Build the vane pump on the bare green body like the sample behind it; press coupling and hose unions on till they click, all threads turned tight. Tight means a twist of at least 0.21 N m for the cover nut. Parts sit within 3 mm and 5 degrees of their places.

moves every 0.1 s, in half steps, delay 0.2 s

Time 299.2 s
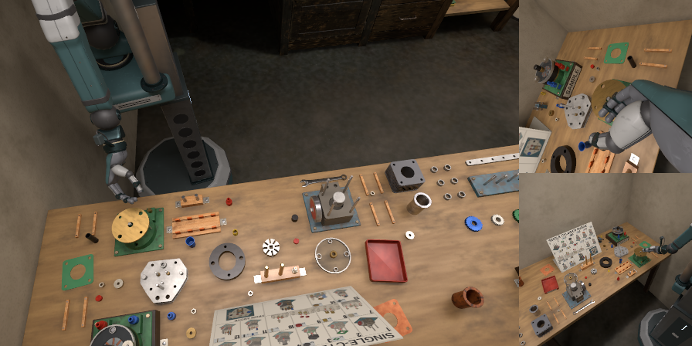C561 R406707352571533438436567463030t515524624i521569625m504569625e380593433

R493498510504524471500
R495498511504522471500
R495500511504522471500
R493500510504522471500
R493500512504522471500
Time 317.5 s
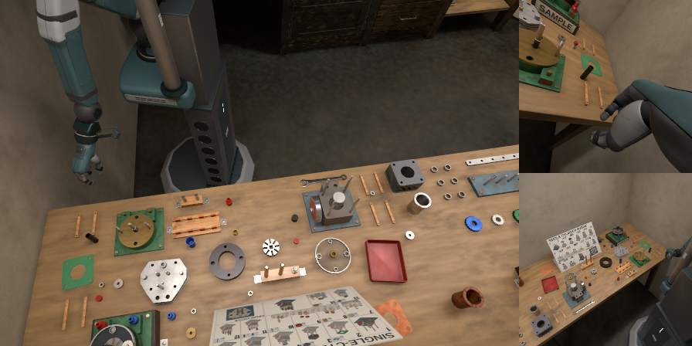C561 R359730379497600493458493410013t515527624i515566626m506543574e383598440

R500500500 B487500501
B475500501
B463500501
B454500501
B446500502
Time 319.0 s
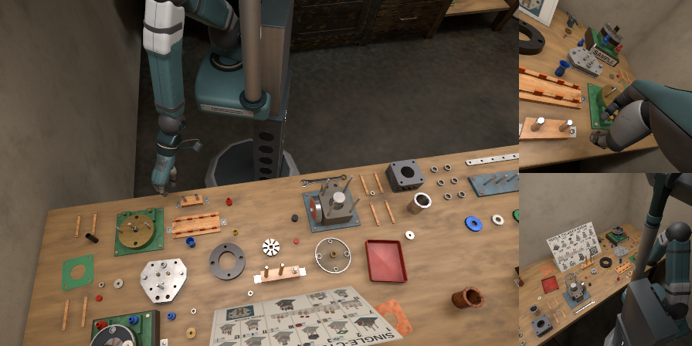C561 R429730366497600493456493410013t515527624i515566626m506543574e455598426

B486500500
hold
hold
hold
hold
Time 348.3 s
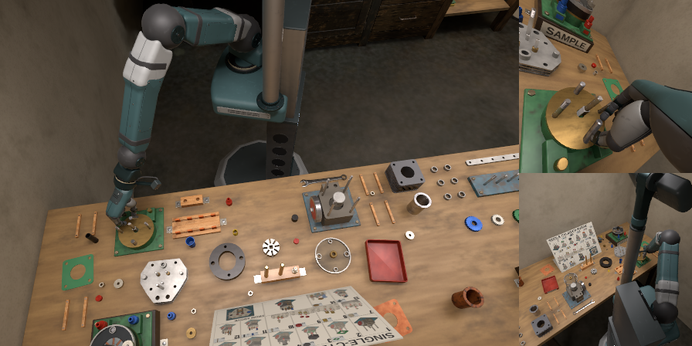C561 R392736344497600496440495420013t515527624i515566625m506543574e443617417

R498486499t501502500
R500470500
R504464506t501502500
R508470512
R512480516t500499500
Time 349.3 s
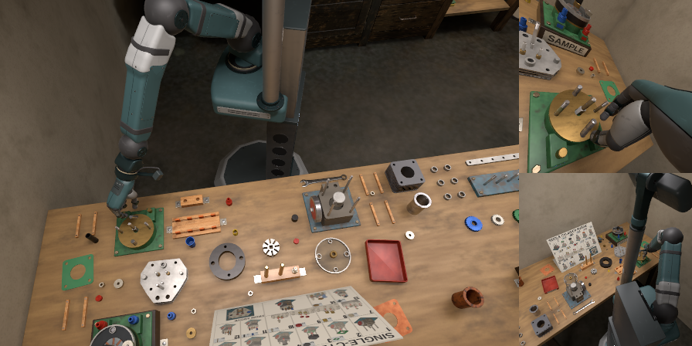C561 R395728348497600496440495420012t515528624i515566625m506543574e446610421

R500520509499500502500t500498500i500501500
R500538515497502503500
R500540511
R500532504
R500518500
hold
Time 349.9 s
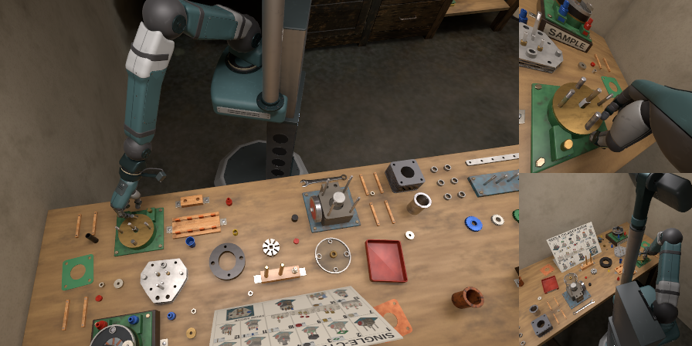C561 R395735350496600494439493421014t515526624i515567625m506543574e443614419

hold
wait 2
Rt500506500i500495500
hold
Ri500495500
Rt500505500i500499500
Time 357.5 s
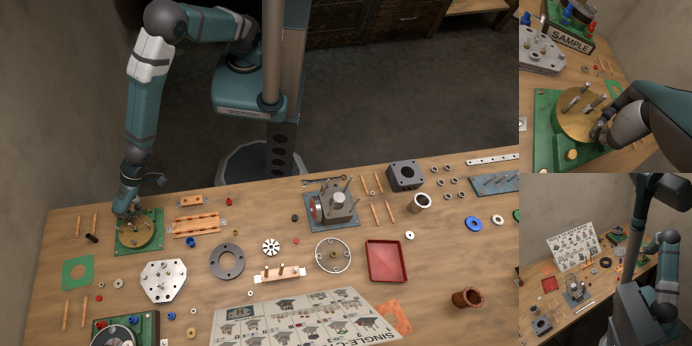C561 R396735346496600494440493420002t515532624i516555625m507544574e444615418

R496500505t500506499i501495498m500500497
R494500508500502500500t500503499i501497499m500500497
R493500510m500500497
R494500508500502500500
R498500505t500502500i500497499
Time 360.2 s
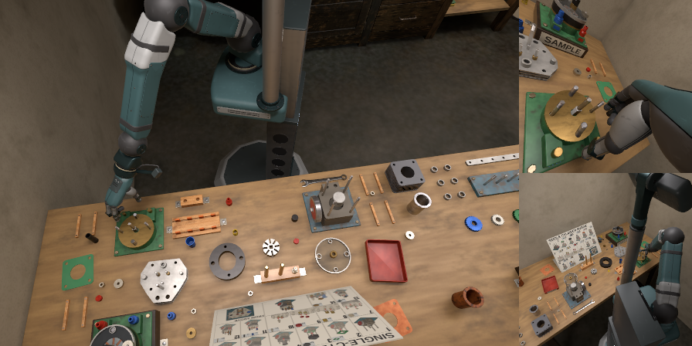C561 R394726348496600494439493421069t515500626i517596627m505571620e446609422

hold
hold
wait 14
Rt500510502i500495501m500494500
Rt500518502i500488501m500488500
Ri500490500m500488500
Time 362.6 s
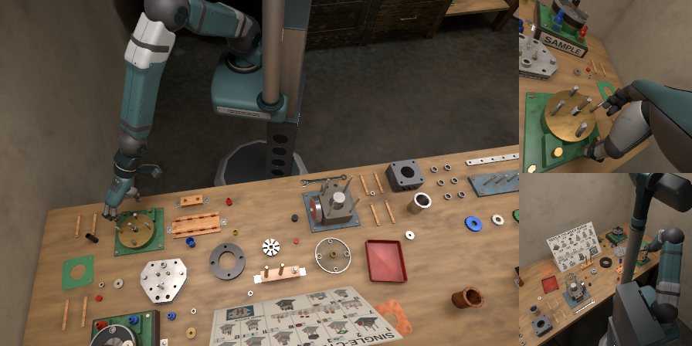C561 R394726348496600494439493421067t515508625i521590626m504589625e446609422

Rt500509500i500489500m500488500
Rt500509500i500488500m500488500
Rt500502500i500493500m500499500
Rt501505499i500495499m500498499
Ri500495500m500496500
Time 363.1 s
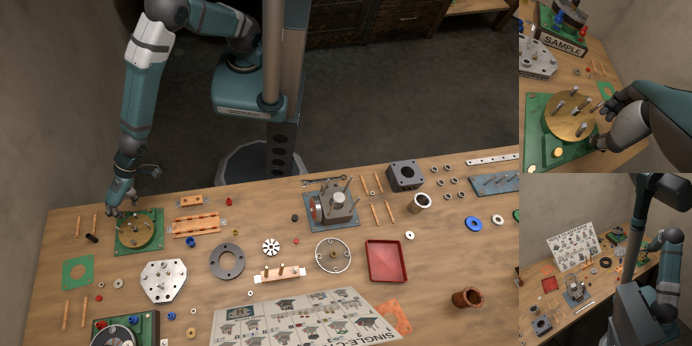C561 R394726348496600494439493421032t515524625i521572626m504570625e446609422

Ri500497499m500497500
Rt500506499i500495499m500498500
Rt499500500i500498500
Rt500503499i500497499m500498499
Rt500499500i500501500m500499500
Rt500504500i500499500m500498500
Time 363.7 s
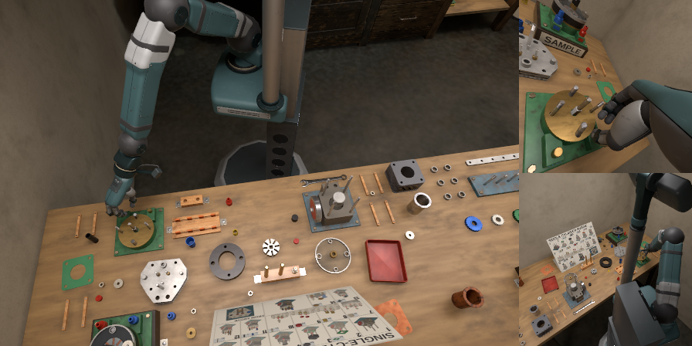C561 R394726348496600494439493421018t515531623i521563625m504565625e446609422

Rt500499501i500501501m500501501
Rt500503500i500497500m500499500
Rt500497500i500501500
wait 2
R508502497
R516504494500498500500
R519506491500496500500
R517506492500496500500
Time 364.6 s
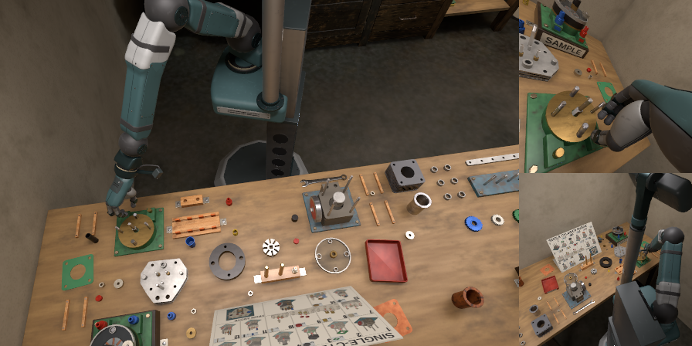C561 R396727348496600494440493420020t515529624i521564625m504564625e446609421

R511504496
hold
hold
hold
R500514500
R500528500
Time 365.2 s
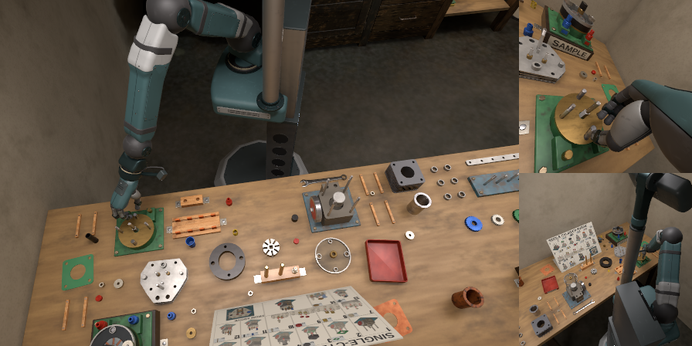C561 R398728347496600494441493419020t515529624i521564625m504564625e447609421

R500532500
R500524500
R500514500
hold
hold
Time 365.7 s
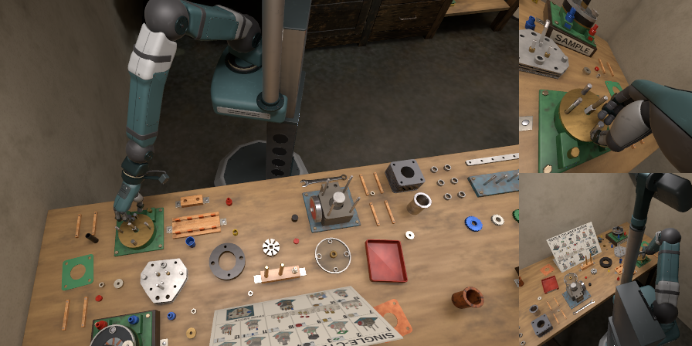C561 R398734347496600494441493419020t515529624i521564625m504564625e445613418

hold
Rt500504500i500496500m500496500
hold
Ri500496500m500496500
Rt500503500i500496500m500495500
Ri500496500
Rt500503500i500496500m500495500
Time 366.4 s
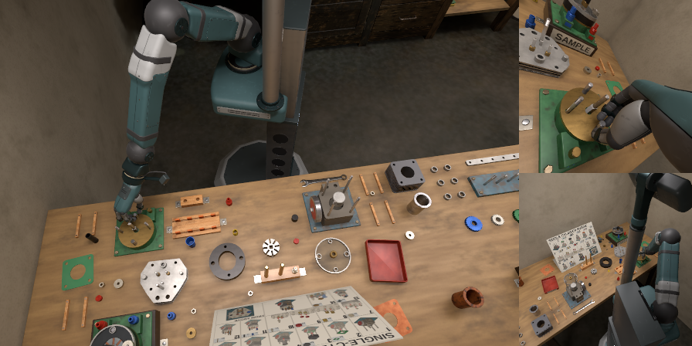C561 R398734346496600494441493419013t515533624i521561625m504560625e445613418

Ri501500500m500495500
Rt500503501i500501500m499500500
Rt500501500i500498499m500499499
Rt500505498i499495498m500498498
Rt500506497i500493498m500497498
Ri500495499m500497499
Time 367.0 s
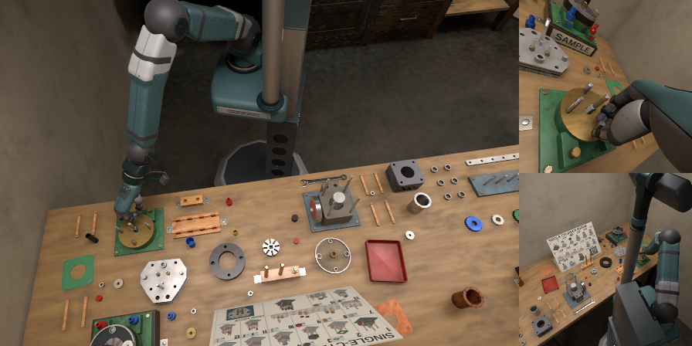C561 R398734347496600494441493419007t515536625i521558625m504556625e445613418

Rt501507498
hold
hold
hold
R497500501
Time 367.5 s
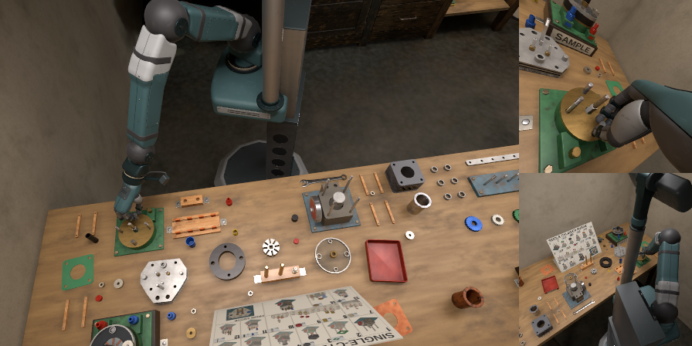C561 R398734346496600494441493419004t515537624i521556625m504555625e445613418

R495500502
R494500504500502500500
R493500506
R493502506
R492502503
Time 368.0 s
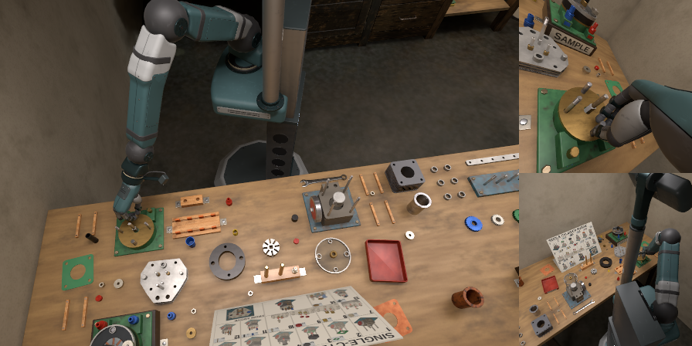C561 R397734347496600494441493420004t516537624i521556625m504555625e445613418

hold
Rt500506498i499496498
R499500502i499495498m500497499
Rt500507498
Rt500505499
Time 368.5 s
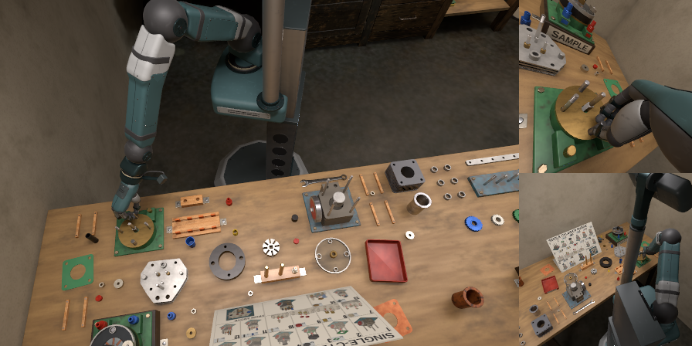C561 R396734347496600494440493420004t516537624i521556625m504555625e444614418

hold
Rt500507498
R499502502t500510497i500493498m501496498
R500504504t500510496
R501506503t500512496i499492497m501495498
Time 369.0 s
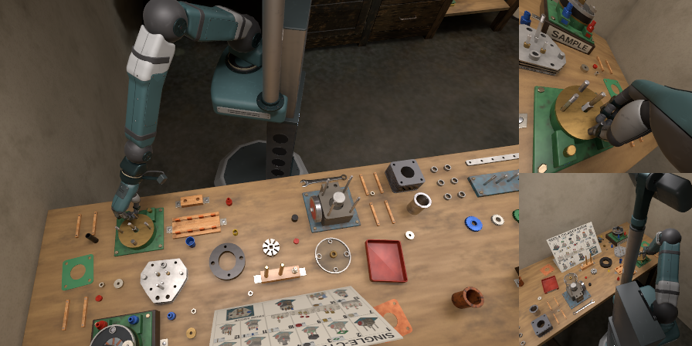C561 R396734347496600494440493420003t515537624i521556625m504554625e444614418

R503506503t500513495i499490496
R501508503t501514495i499489496m500494497
R500510504t501515495m500493497
R498510504501502498500
R497510501i498490496
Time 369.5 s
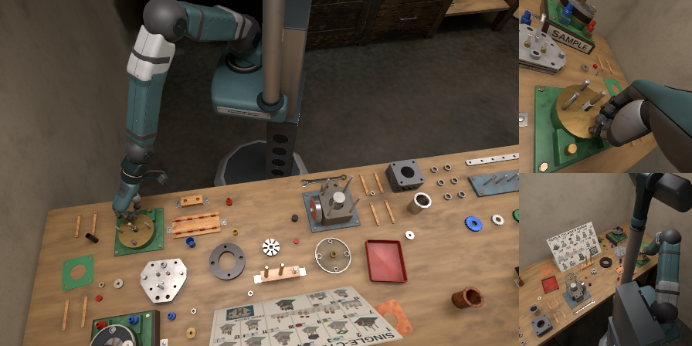C561 R396735348495600494440492420001t515538623i522555625m504554625e444614418

R499512497
R501514498
R504514500
R504512502500498500500t501511496i500491497m501494498
R503512503t501513495i500490496m501494497
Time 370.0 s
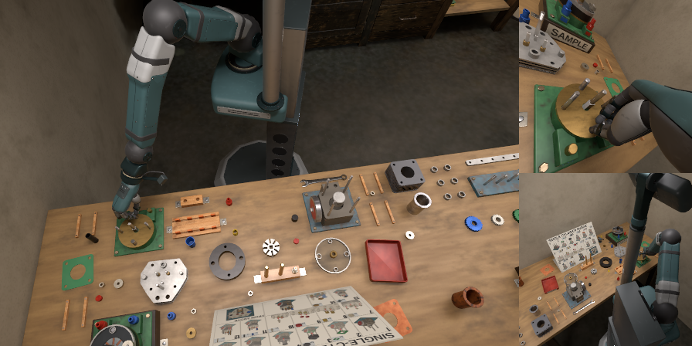C561 R396735348496600494440493421000t515539623i521554625m503555625e444615418

R503514503t501514495i499490496
R501514503
R501516503501500498500t501513495
R499516502
R500518500
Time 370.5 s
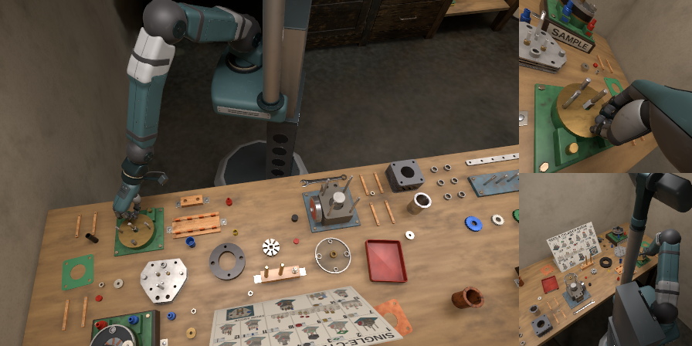C561 R396736348495600494440492420000t516540623i521554625m503555625e444615418

R502520501
hold
hold
hold
R501512503i499494497m501491496
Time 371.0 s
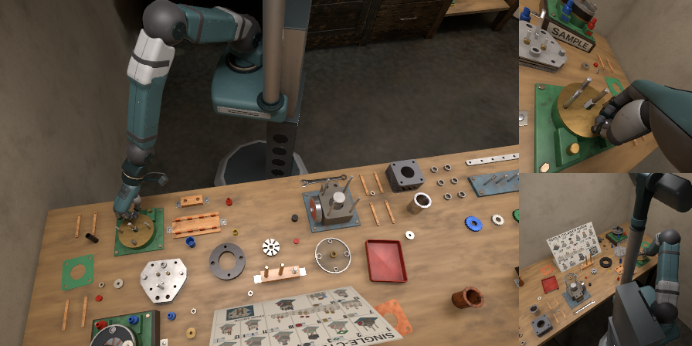C561 R396737348495600494440492420000t517541623i521552624m503556626e443615417

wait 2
R503506503t498509496i500495498m501492496
R505502502t499506498i500497499m501494498
R505502502t500502499i500499499m501498499
Rt500499500i500501500m500501500
R504502502t500497500i500503500m500502499
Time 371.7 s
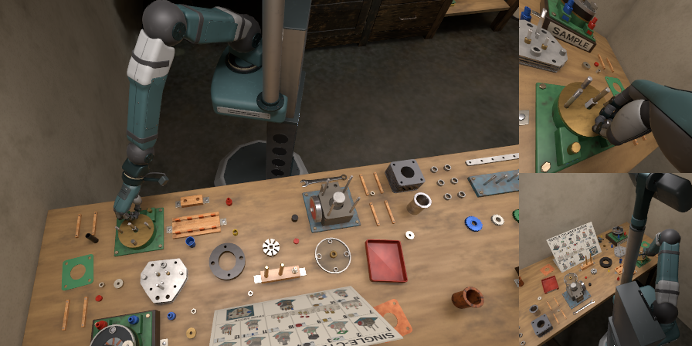C561 R396737348496600494440492420000t517541622i521552624m503557626e444615417

Rt500495500i500504500m500503499
Rt499492501i500511501m501507499
Rt499492502i499513502m501507499
Rt498493501i500510501m502505499
Ri500503501m501501500
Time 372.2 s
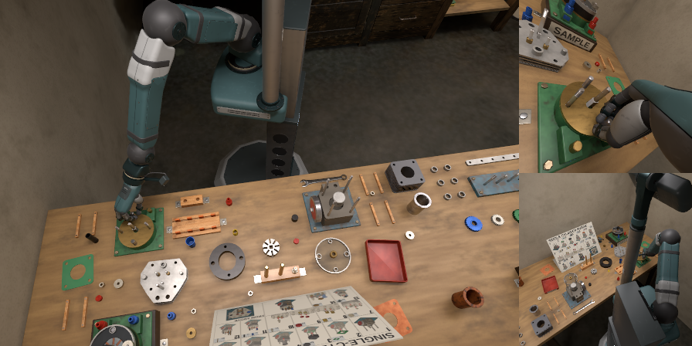C561 R397737348496600494440493420013t517535623i521560624m503564625e444615417

Rt499497500m500498500
R500498500
R500484500i500499500
R500470500
R500462500
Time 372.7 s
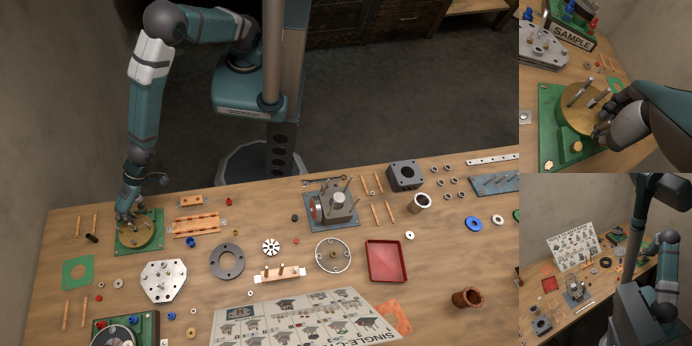C561 R397737348496600494440493420022t515529624i521566626m504566625e444615417

R499464502
R494472499503500499500
R489480500503500497500
hold
R497496501
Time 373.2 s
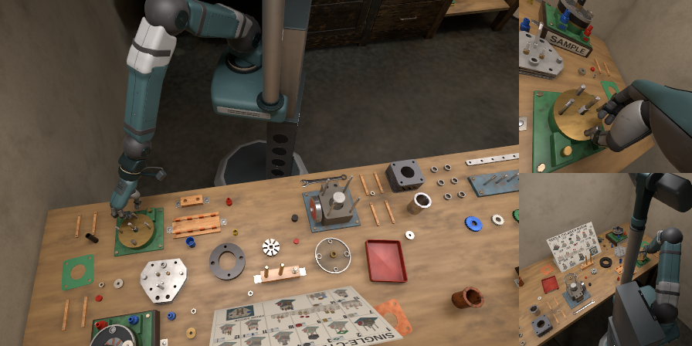C561 R396729348496600495440493420022t515528624i521566626m504565625e446610420

hold
R500500500500500500500
R498500499
R492504494
R484506486
R481506483
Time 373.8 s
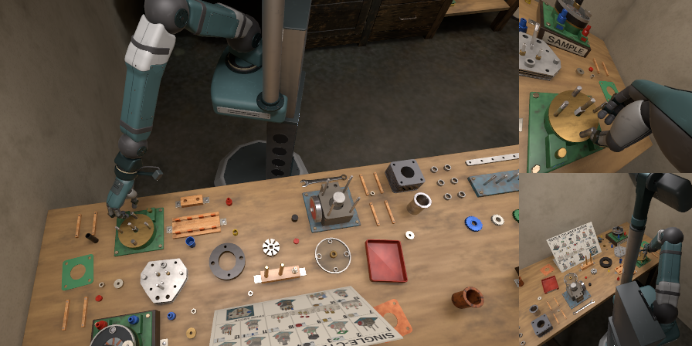C561 R395728347497600496440495420022t515528624i521566626m504565625e446610421

R484504486500502500500
R492506494
R496508498
R498510499500500500500
R500510500
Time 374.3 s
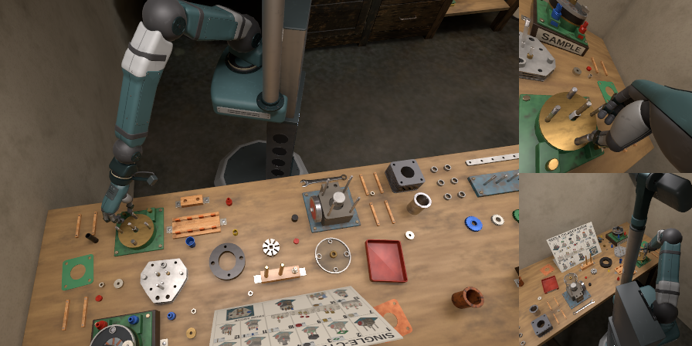C561 R391730344497600496439495421022t515528624i521566626m504565625e444614419

hold
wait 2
R500506500t500499501
R499510502
R504518502
R505524502
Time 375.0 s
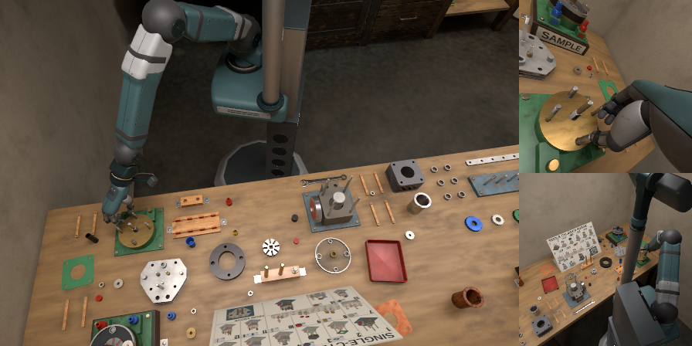C561 R391731344497600496439495421022t515529624i521566626m504565625e443614418

R508530501
R507534503t501494502
R505534504t501492503
Rt500489503
R502528505502498501500t498485504
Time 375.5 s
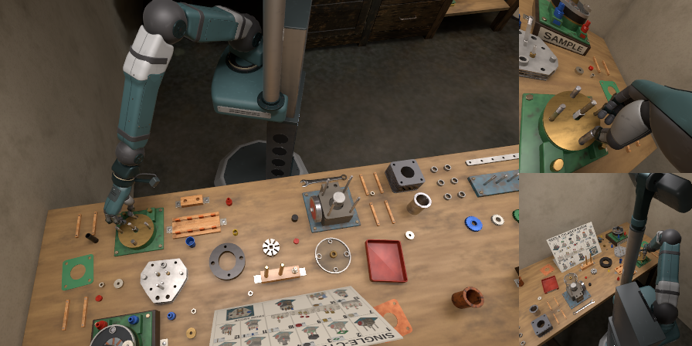C561 R392732344497600495439495421013t517538622i521566626m504565625e443615418

Rt497481504
Rt497479504
Rt496477504
Rt496475504
R502528510t496473504
R502530514t495472504
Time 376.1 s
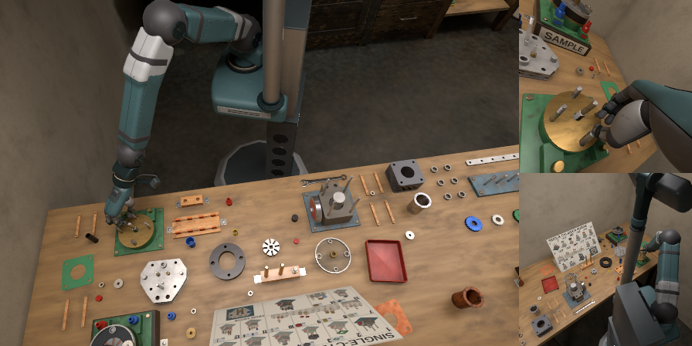C561 R392732343496600495440494420013t517537622i521566626m504565625e443615417

R503528517t495473504
R504530515t495474503
Rt494474502
hold
Rt499502500
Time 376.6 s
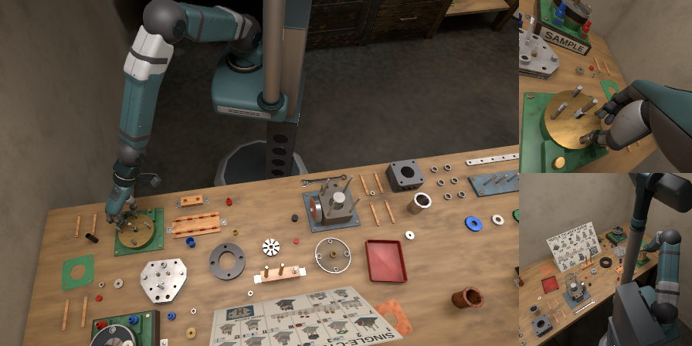C561 R394734346498600497440496420035t514515626i521566626m504565625e443616417

Rt503517499
Rt503519499
hold
Rt501506499
Rt502507499
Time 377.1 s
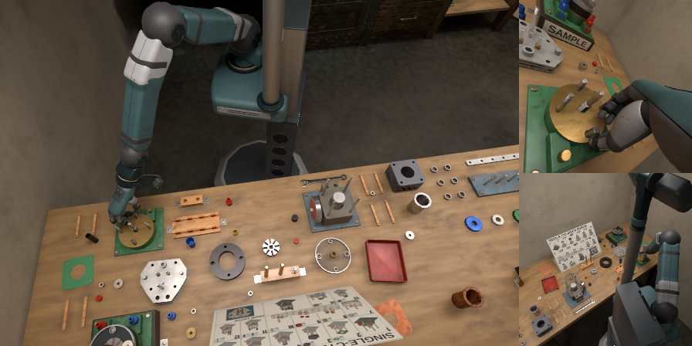C561 R393736346497600496440495420028t514523625i521566626m504565625e443616417

R502500501t501507498i500497499
R508500506t501509498i500494499m500498500
R514500508t501511497i500493498m500497499
R516500509
R512502507t500497501i500504501m500501501
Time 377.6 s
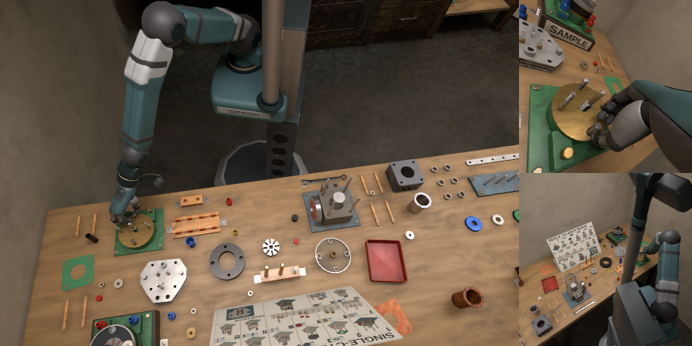C561 R394736347497600496440495420018t515530624i521561625m504564625e443616417

Rt500494502
R502500501t500494502i500505501
R500500500500500500500i500502500
hold
R500500500t500506500i500495500m500494500
hold
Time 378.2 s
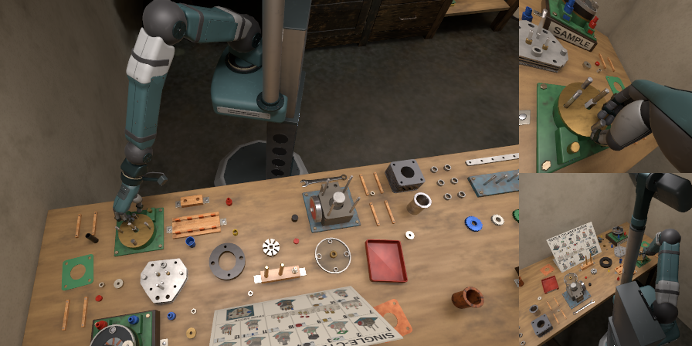C561 R396736348497600496440495420021t515529625i521565625m504564626e444615418

Rt500506500i500495500m500494500
Rt500505500i500495500m500494500
Rt500505500i500499500m500494500
Rt500505500m500494500
Rt500502499i500497499m500499499
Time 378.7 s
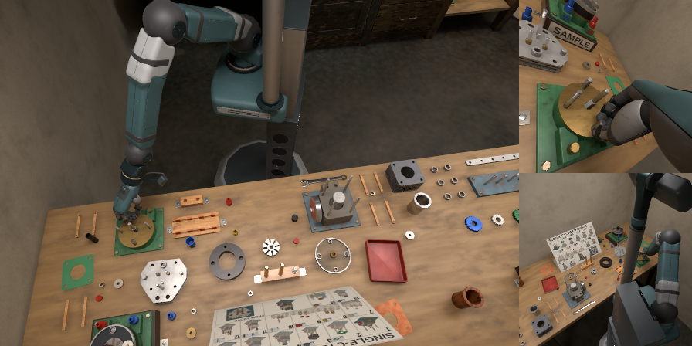C561 R396736348497600496440495420006t515537625i521559626m504555626e444615418

Rt500505498i500493498m501499498
Rt501507497i499492498m501499498
Ri499493498
Rm500498500
hold
hold
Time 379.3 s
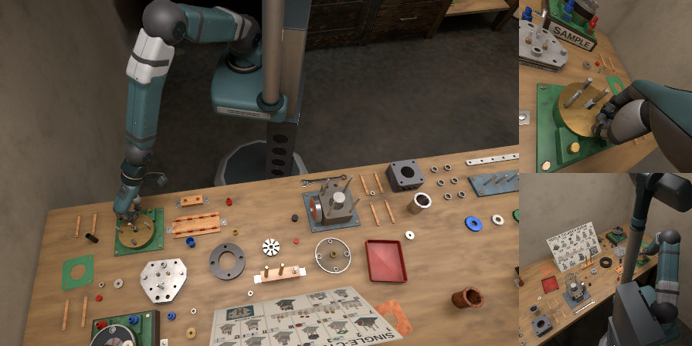C561 R396736348497600496440495420003t515538624i521559626m504554625e444615418

R499500502i500493498m500498499
hold
R499502502
hold
hold
R497500503t500508497i499492497
R496500505t500509497
R496500505t500510497i499491497
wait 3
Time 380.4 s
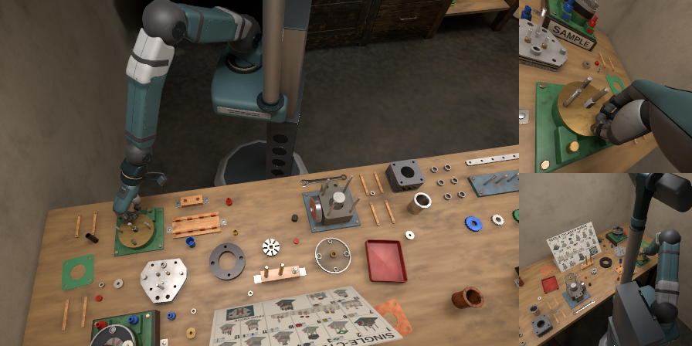C561 R396737348497600496440495420002t516539624i522558626m504553625e444615418

Rt500505499i499496499
Rt501500500i499500500m500499500
Rt500498500i500502500m500502500
Rt500496500i500504500m500505500
Rt499491500i500508499m500513500
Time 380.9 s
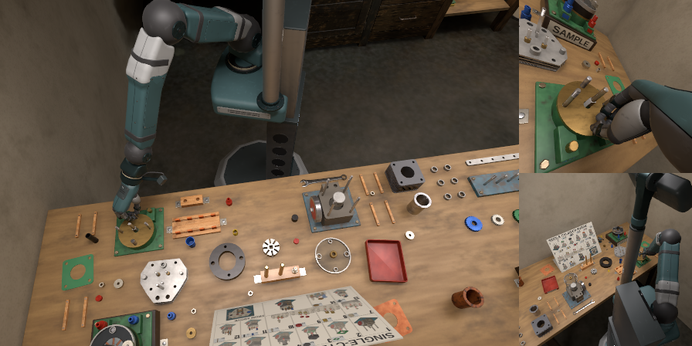C561 R396736348497600496440495420004t516538625i521560626m504553625e444615418

Ri500508499m500511500
Ri500503500m500507500
Ri500499500
R500488500
R500466500
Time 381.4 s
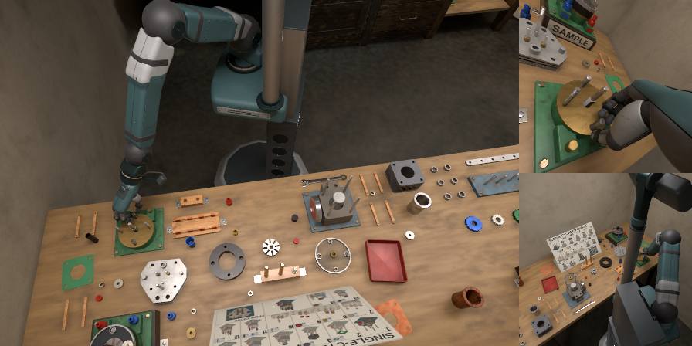C561 R395737348497600496440495420022t515529624i522567626m504565625e443615418

R500454500
R500454500
R500468500
R500484500
hold
